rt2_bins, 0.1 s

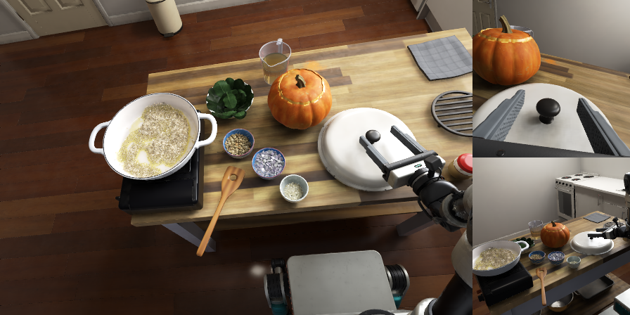R 535 -116 97, 93 22 -31, 23 -97 0, 86. Camera 144 231 819, 46 9 -88, -6 -99 -13

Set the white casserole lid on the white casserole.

0 130 129 121 128 128 128 107
